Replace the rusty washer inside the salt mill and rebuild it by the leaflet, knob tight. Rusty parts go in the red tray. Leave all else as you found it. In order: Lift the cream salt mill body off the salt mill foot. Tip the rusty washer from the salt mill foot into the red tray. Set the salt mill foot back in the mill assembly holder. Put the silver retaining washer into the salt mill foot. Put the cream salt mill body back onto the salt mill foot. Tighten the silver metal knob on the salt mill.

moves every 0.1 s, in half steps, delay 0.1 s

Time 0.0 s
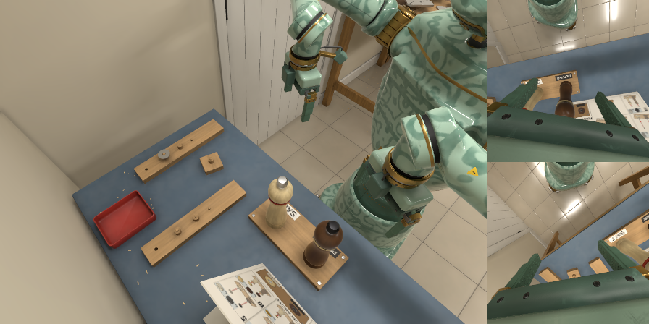C555 R529635388499600500528500404110e538583461 L561633310500600500528500404110e611594262

hold
B500498503
B501494510
R500498502 L500498502 B502487521
B503480532
R500500502 B505474542
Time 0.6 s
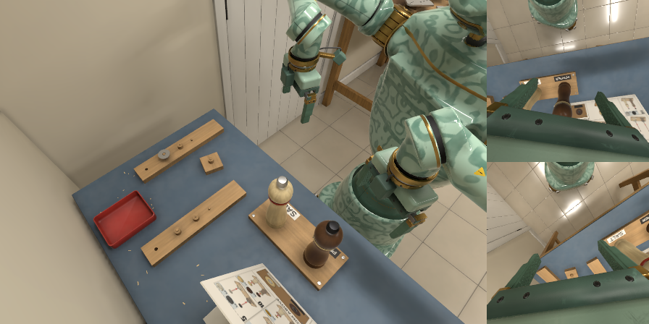C555 R528634387499600500532500405110e535583460 L563633310500600500532500405110e614594263

B506469551
L500500500 B507464559
B508459566
B510455572
B510453577
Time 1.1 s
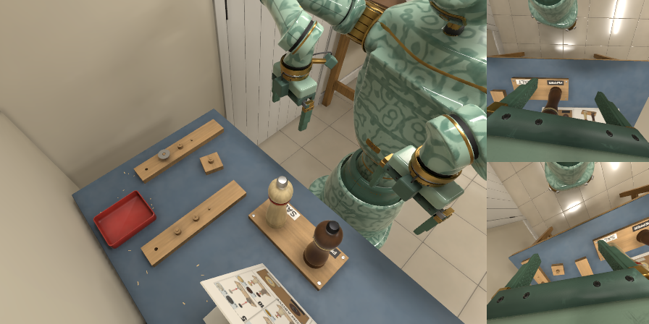C555 R523635379499600500551500414110e515583452 L573633311500600500551500414110e631594275

B511451580
B511450582
B511450581
B511451580
B510453577
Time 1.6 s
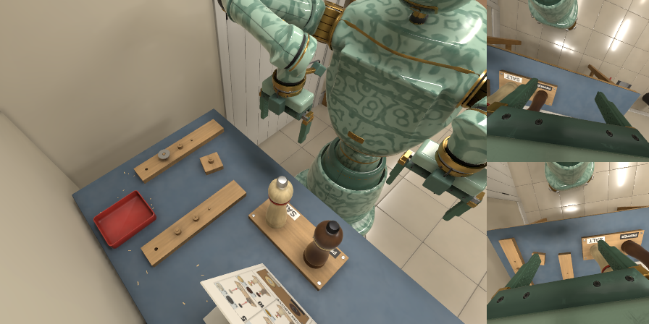C555 R518635366499600500574500433110e490583434 L586633317500600500574500433110e652594298

B509455573
B508458567
B507463560
B506468552
B505474543
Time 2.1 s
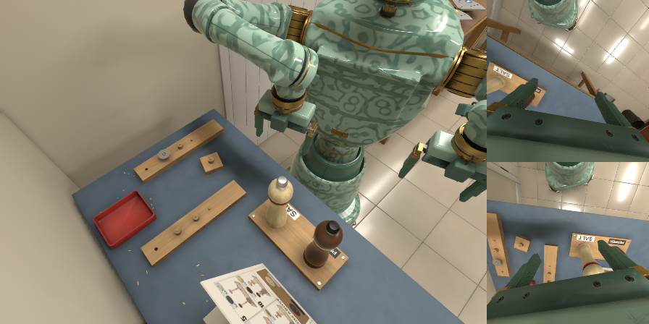C555 R517635355500600499588500453110e473583413 L595633324500600500588500453110e665594323

B504480533
B503486522
B501492512
hold
hold
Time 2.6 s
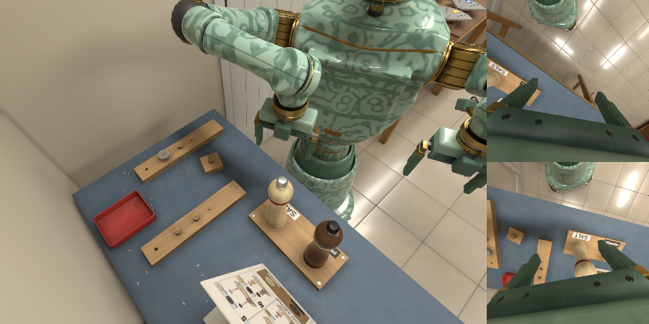C555 R518635350500600499592500462110e467583402 L598633327500600500592500462110e668594335

hold
hold
hold
hold
R500496500500502500474 L498500500499504502462
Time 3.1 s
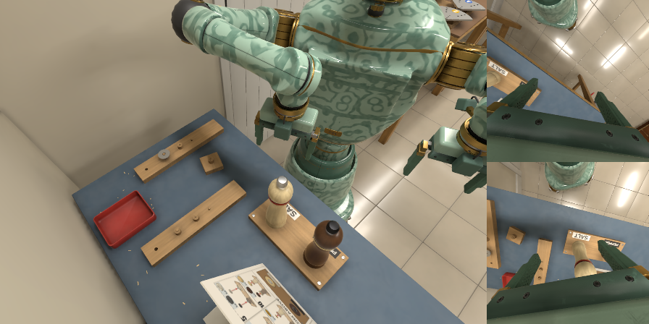C555 R518635350500600499592500462110e467583403 L598633327500600500592500462110e668594335

R497484497501506494500 L485504499496520509500
R492468492501514485500 L468510497492540516500
R487456487501522479500 L452516495483560525500
R483452481503526477500 L441520494476574528500
R483456479502526475500 L437520493471580525500
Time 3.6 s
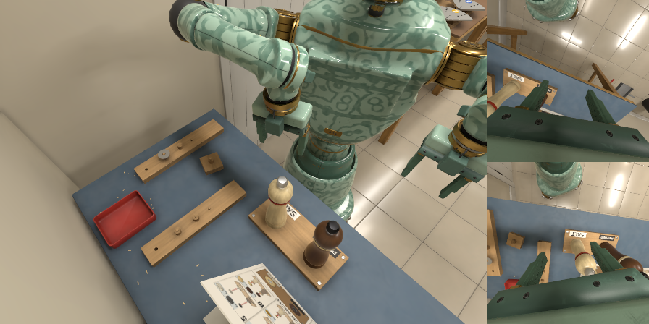C555 R516627348511599500586490451084e465583404 L591636325486599493573506432072e667601333

R481464480504526474500 L433520493466580522500
R479474480507528476500 L431518494461580519500
R479482480507528476500 L431518494457580518500e474574488
R481490480507526476500 L433518495452578516500e471576490
R480496478509524475500 L436518497447574513500e468574495
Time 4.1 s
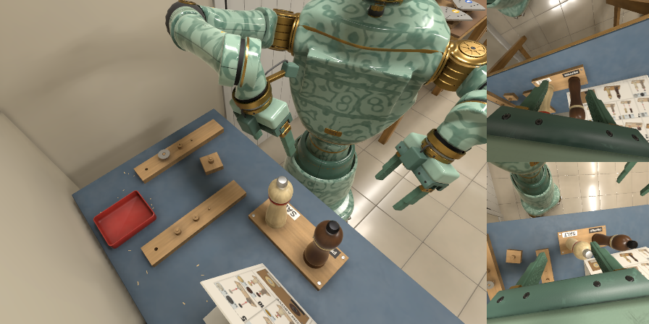C555 R511620343533594499567475430084e462587406 L573642323460590482509485402072e662618329

R481506480510524475500 L436516497445572509500
R481514482510524475500 L436516499444572507500
R481522482510524475500 L438518500439570504500
R481528480513524476500 L441516502437566503500
R483536481513522476500 L444516505434562501500
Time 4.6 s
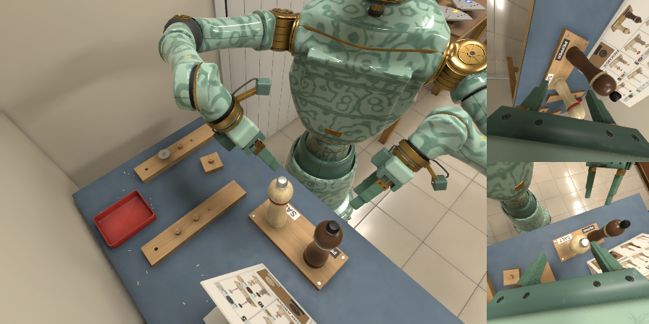C555 R505623337554584498544470415084e459595406 L556646322440576473453440436072e654636328

R486542483515520476500 L448516506431560502500
R486550483515520478500 L450516508428558501500
R486554483515520478500 L453516509426556499500
R488562484515518478500 L457516510423552498500e495546522
R489568486517518477500 L462516513423550498500e501540520
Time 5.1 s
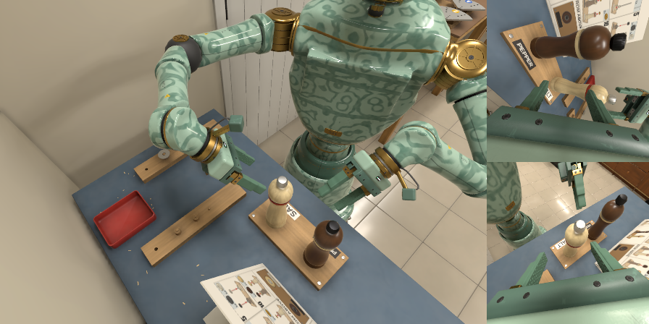C555 R501636332571571498521476405084e457607405 L543651324425557468436424514072e648650332

R491572488517518477500 L467518516421546498500
R493576487517516477500 L469518518419542499500
R495578489518514479500 L476516520419538499500
R497578488516512482500 L480514521423534498500
R500572490515510484500 L486512520432526500500
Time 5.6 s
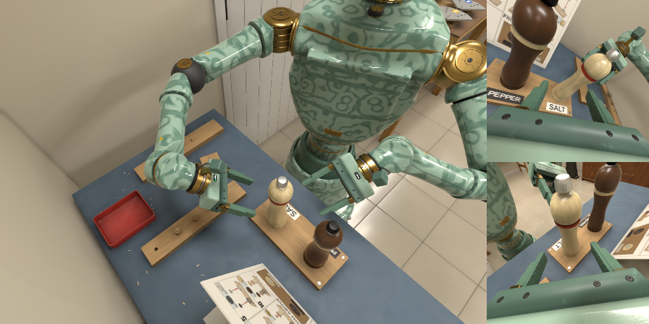C555 R499656328583555497503490401084e458621403 L535655327413536466454462580072e650657337

R501562494513510487500 L490512517443520501500
R499546496510508489500 L495508514457514500500
R500532498505504495500 L498504511471510501500
R500518500503502497500 L499502506486506501500
hold
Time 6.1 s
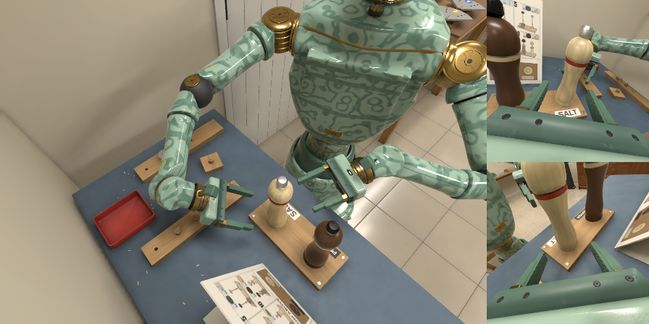C555 R499670327588547497497500400084e462631399 L532658331408522468467499594072e653659339

L500500502
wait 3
L500498502
R502496500
hold
R500498502
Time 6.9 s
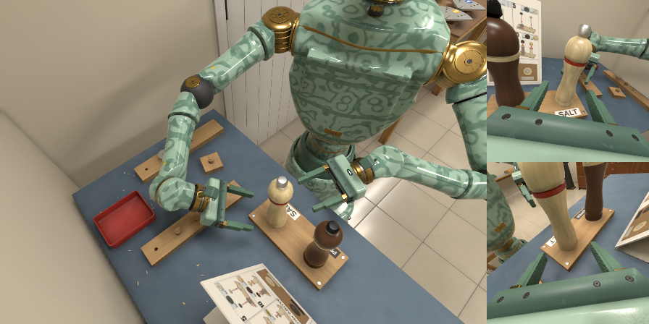C555 R499670326588547497496500400084e462632399 L532658331408522468467500594072e653659339

hold
hold
R525512502500500500490 L468506495500500500488
R552528504 L434514489
R567538505 L413520482
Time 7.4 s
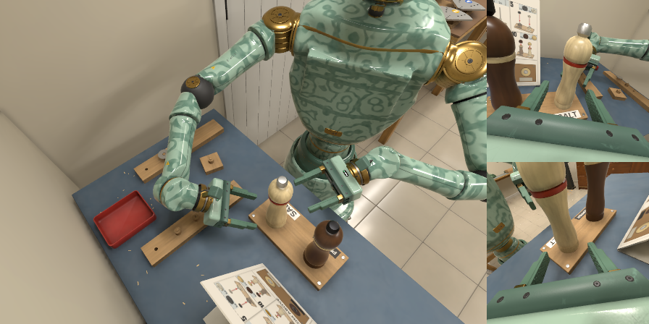C555 R503672327588547497497500400074e462632399 L528659330408522468467500595060e651660339

R570540502 L412520476
R562532500 L427516478e429508503
R545522500 L447510484
R523510503 L471504492
hold
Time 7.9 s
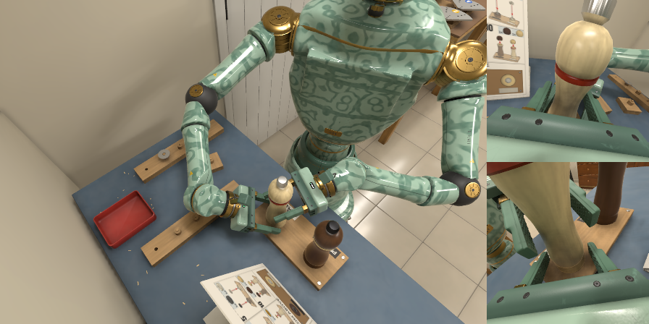C555 R518680327588547497497500400074e464639400 L509663325408522468467499595060e631662338

hold
L502500500
R500500500500500500460 L502500500498500500460
R500500500500500500460 L500500500498500500460
R502498501500500500460 L500498502500500500460
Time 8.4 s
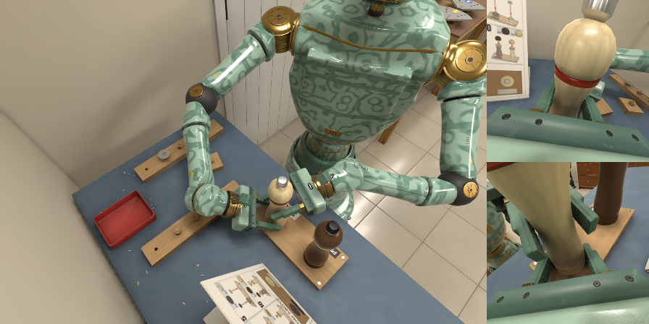C555 R518680327588547497496500400057e464639400 L509663325408521468467500595042e630662338

R502498501500500500490 L500498502500500500490
R502498501500500500490 L500498502500500500490
R502498501500500500490 L500498500500500500490
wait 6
L500482502
L500464502
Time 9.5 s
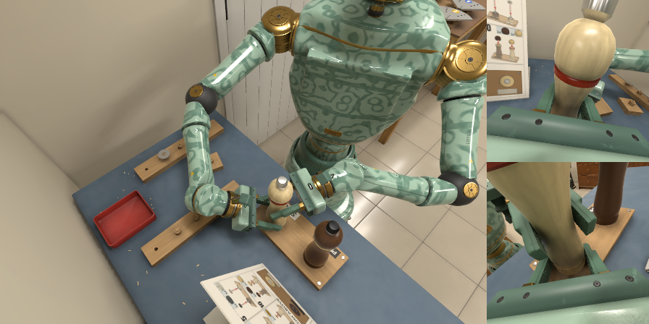C555 R518680327588547497496500400056e464639400 L509663325408522468467500595041e630662338

R500502502 L500448502
L505452503
L529454508500506500500
L555458516500512500500
L585468521500518500500
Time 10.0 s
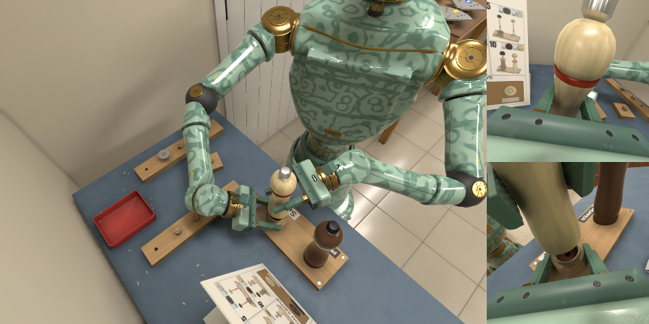C555 R518680327588547497496500400056e464639400 L511653325407522469469500595041e632656334

L601482525500522500500
L599492526500522500500
L584496523500520500500e597460512
L562498518500514500500e571468512
L542500513500510500500e549472509
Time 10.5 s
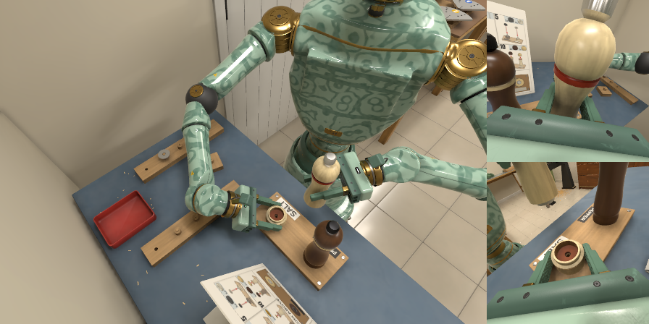C555 R518680327588547497496500400056e464639400 L534648331404522485485500599041e658645333

L522500507
hold
hold
hold
hold
R500478502
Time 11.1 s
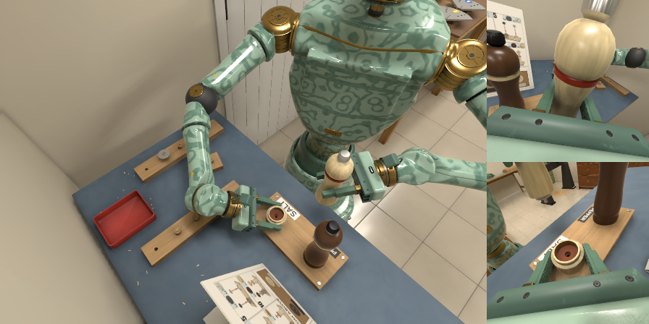C555 R518680327588547497496500400056e464639400 L540649333403522490489500599041e665641334

R496456501498500500500
R473440498490506502500e474464519
R443438495483514506500
R408446493470524513500
R385458492461532519500
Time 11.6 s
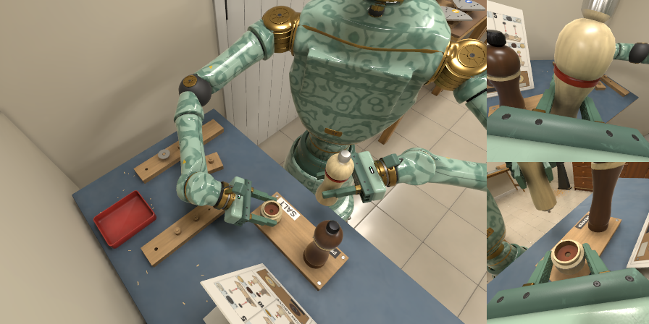C555 R512670326587549489491494401056e459633404 L540649333403522490489500599041e665641334

R371468492459536526500
R367476495460538532500
R363484496464538539500
R362492498469536544500
R360496499476536547500
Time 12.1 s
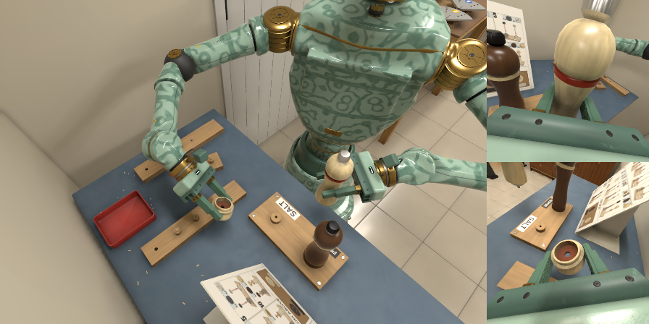C555 R478662324562557446469455417056e447628427 L540649333403522490489500599041e665641334

R360500500483536549500
R359506503491534549500
R359510503499532549500
R359516505505530546500e499480494
R363522504508528543500
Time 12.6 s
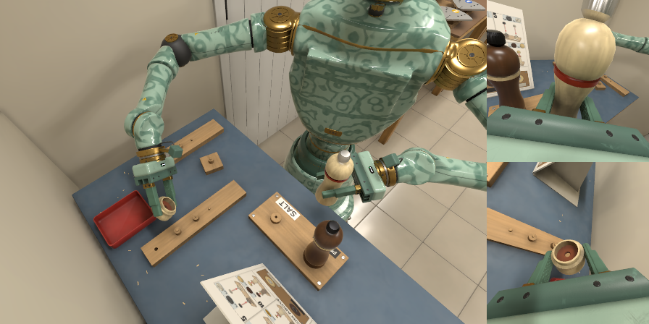C555 R440663324514565426472431434056e445624437 L540649333403522489489500599041e665641334

R375526503511524536500
R394530503513520528500
R424530500508514517500
R452524499504508509500
R477514499
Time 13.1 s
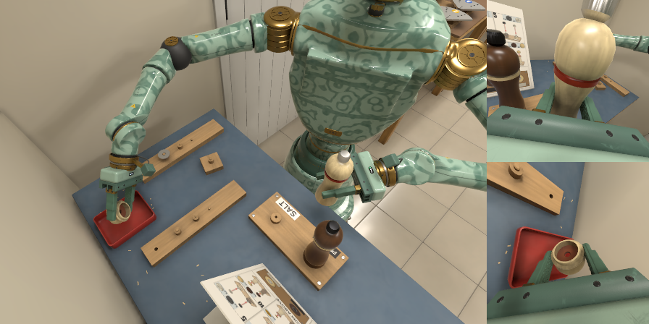C555 R410669324481570431479429433056e446623430 L540649333403522489489500599041e665641334

hold
hold
hold
hold
R502506500501486514500
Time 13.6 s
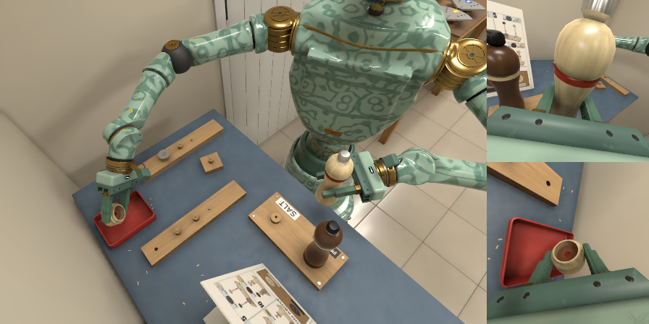C555 R407671324479570432479429433056e446624428 L540649333403522490489500599041e665641334

R502512500503472530500
R500514500504460544500
R498514500505452554500
R500510500504448561500
R500504500505448563500
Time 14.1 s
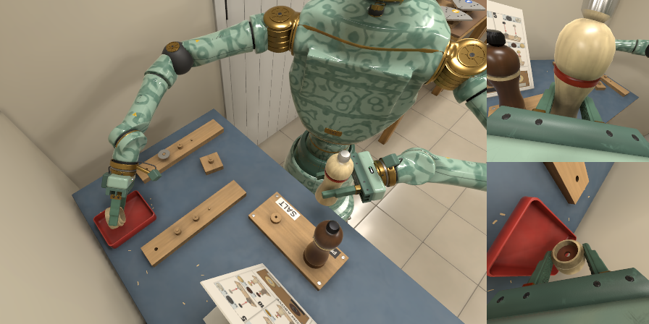C555 R407675323477565427527433431056e446626430 L540649333403522490489500599041e665641334

R500500502507452562500
R500494500506456558500
R502492500505466548500
R500492502504476536500
R500494502503486520500
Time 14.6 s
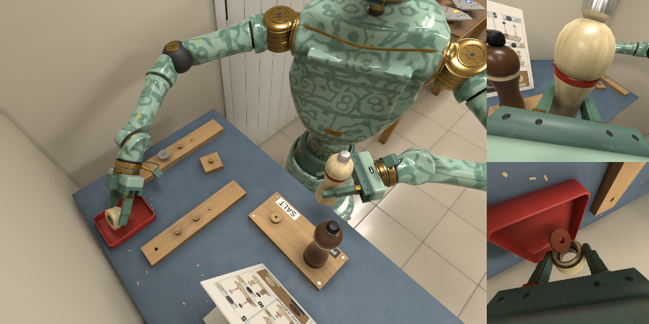C555 R407674323475557421579464450056e446627433 L540649333403522489489500599041e665641334

hold
hold
hold
R526476498496498491500
R559456496492496477500
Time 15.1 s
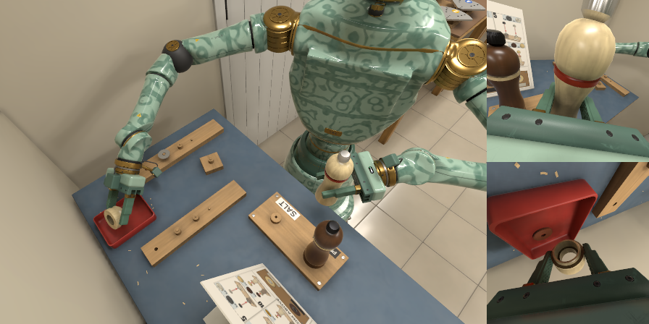C555 R408674323476556421582468453056e445627433 L540649333403522489489500599041e665641334

R598450495491494455500
R628456494490492432500
R645466494495490419500
R649474497504488413500e500504500
R654482500516486412500
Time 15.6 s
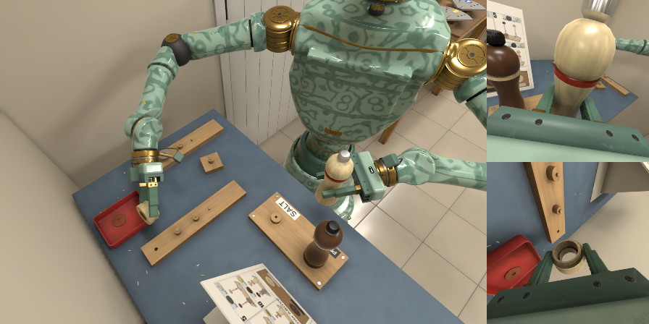C555 R437663322510555417556428460056e444625439 L540649333403522490489500599041e665641334

R655488502526484412500
R651494505539484415500
R647498506549484420500
R646502508559484430500
R642508511567484437500e524502420
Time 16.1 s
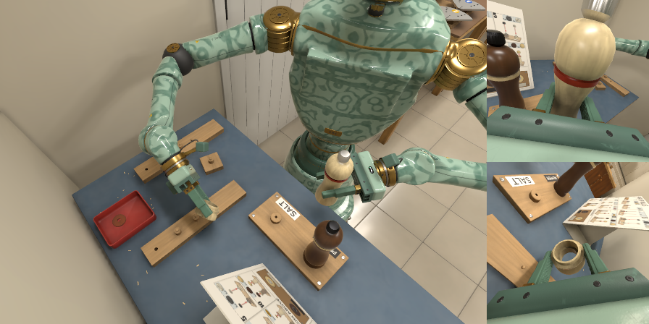C555 R476662323561551440502423436056e446627430 L540649333403522489489500599041e665641334

R639516512576484447500
R635524513578482457500
R621534514575484470500
R602542513568486482500
R566544511545490491500
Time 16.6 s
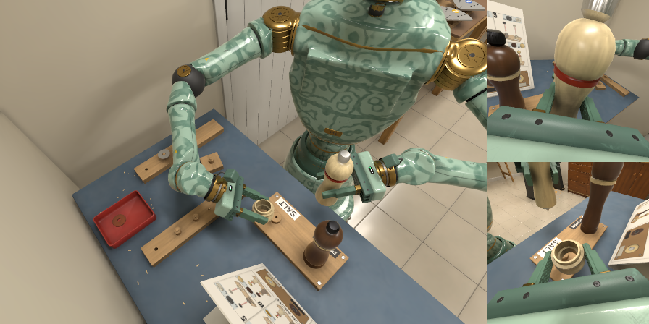C555 R511669326587548485493483402056e456629408 L540649333403522489489500599041e665641334

R537538508524494496500
R514524505
hold
hold
R500498502500500500500
hold
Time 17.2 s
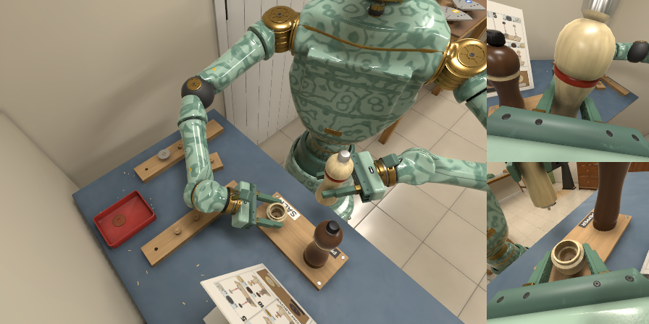C555 R518676327588547497496500400056e463633399 L540649333403522489489500599041e665641334

R498502500
R498504499
R500512498
R500518500
R500520502
R500524502
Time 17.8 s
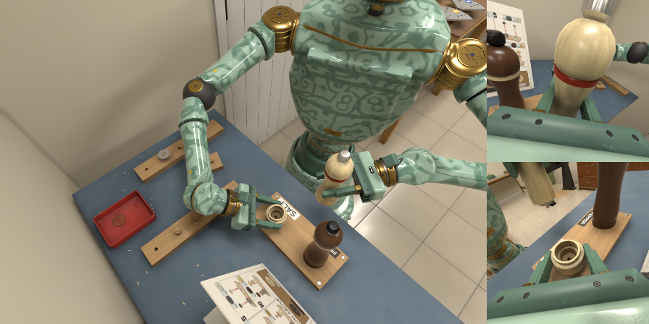C555 R518677327589546497497500400056e464634399 L540649333403522489489500599041e665641334

R500524502
hold
hold
R501512504
R501506506
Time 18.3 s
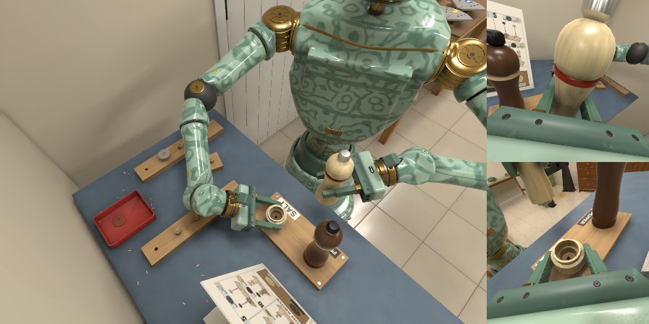C555 R517678326589545497496500400056e464635398 L540649333403522489489500599041e665641334

hold
hold
hold
hold
hold
R499502502
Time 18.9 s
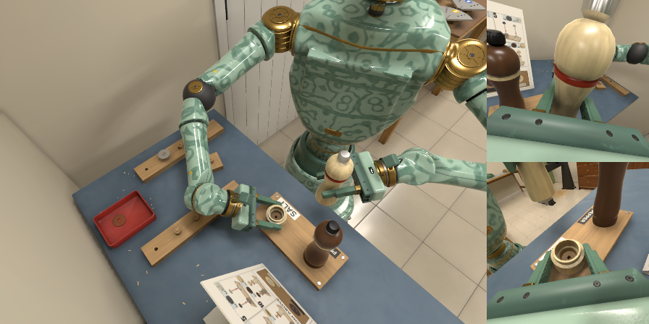C555 R518679327588547497496500400056e463634399 L540649333403522489489500599041e665641334

R499506502
R500508502
R500508502
hold
hold
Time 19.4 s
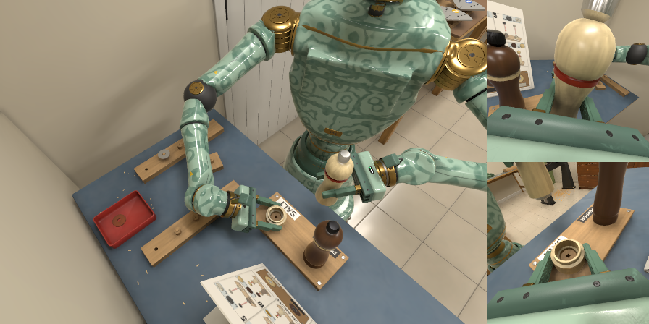C555 R517680327588547497496500400056e464635399 L540649333403522489489500599041e665641334

hold
R500502502500500502516
hold
hold
hold
R499488502
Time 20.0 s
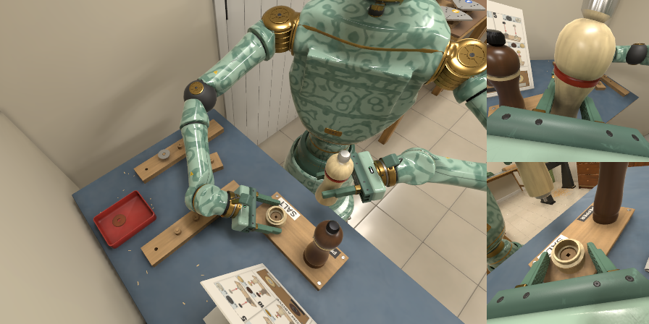C555 R517681327588547497496500400072e464635399 L540649333403522489489500599041e665641334

R495462505
R479436513501500504500e473456517
R446426533501500514500e457434537
R416432553502500526500
R398448565502500534500
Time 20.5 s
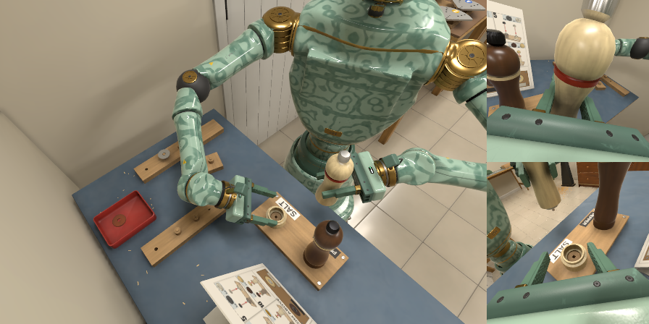C555 R512670330586551497496500400072e458627403 L540649333403522490489500599041e665641334

R390464572502502541500
R384476575502502545500
R383486577504500544500
R381492578505500546500
R381498578505500546500e485462574
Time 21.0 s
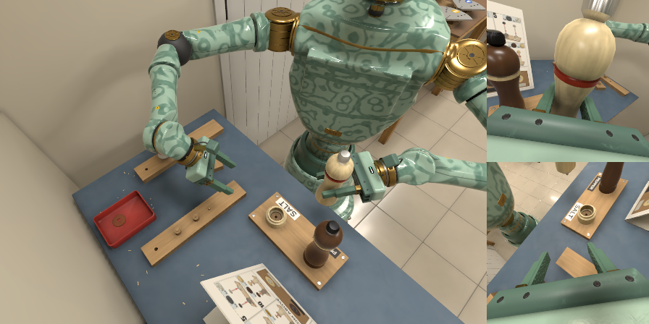C555 R483661348562579496494499400072e448611423 L540649333403522490489500599041e665641334

R379504580505500548500e489468573
R379508580505500548500
R379514580505502546500
R383522577504502544500
R393530571505500540500
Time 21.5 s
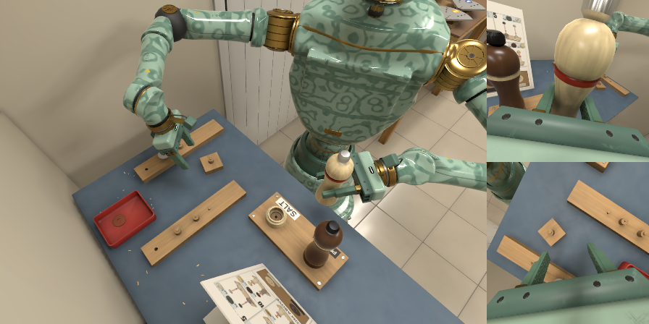C555 R451662369525597497492499400072e444606443 L540649333403522490489500599041e665641334

R414534560505500532500
R440536543503500522500
R465532527503500512500
R485516514501500506500
R495504505
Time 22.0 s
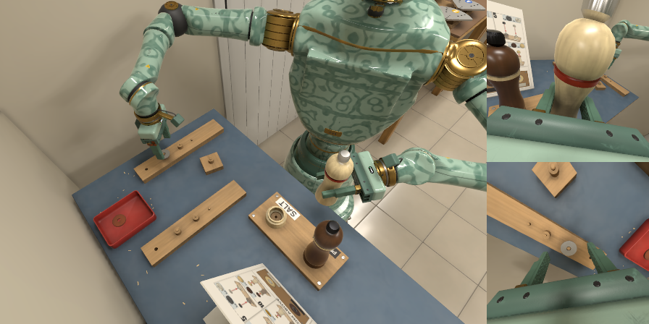C555 R431671382501600500491500400072e444609453 L540649333403522489489500599041e665641334

hold
hold
R498510499500500500478
R493522498
R493526498
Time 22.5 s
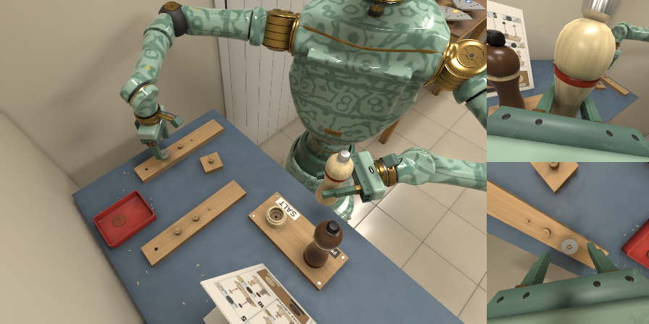C555 R430672382500600500491500400071e444610454 L540649333403522489489500599041e665641334

R496526499
R498524500
R500522502
R500512502
hold
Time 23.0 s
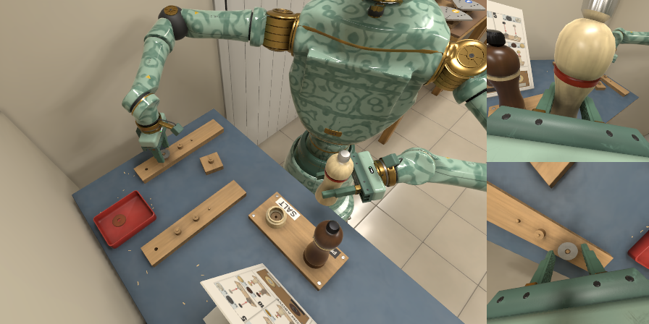C555 R429679382500600500491500400050e444611452 L540649333403522489489500599041e665641334

hold
R502500501500500500460
R500500500500500500460
R500500500500500500460
R500498502500500500490
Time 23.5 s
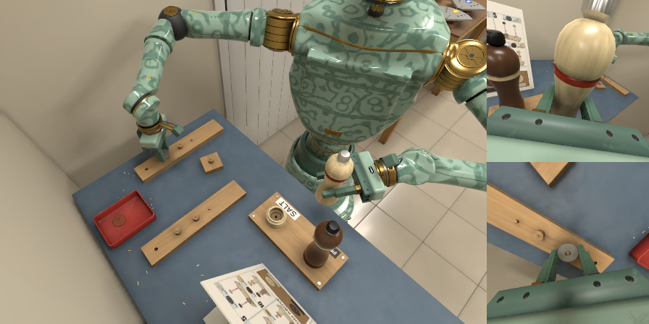C555 R429680382500600500491500400037e444612452 L540649333403522489489500599041e665641334

R500498502500500500490
R500498502500500500490
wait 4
R511474493500502500500
R524452482500506500500e500478492
R553440463500514500500
R581442444500524500500
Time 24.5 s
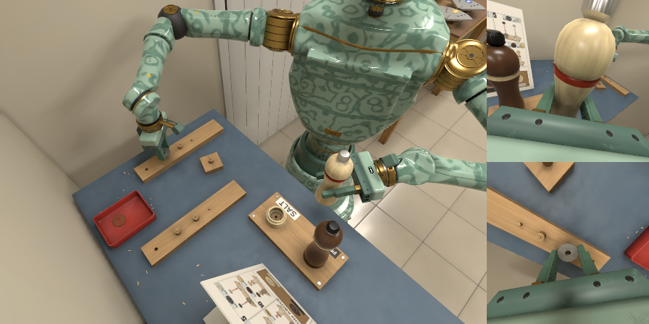C555 R431675380500600500489500401037e444610451 L540649333403522489489500599041e665641334

R601452433502534500500
R608462429500538500500
R610472428500540500500
R612478428500540500500
R614484427500540498500
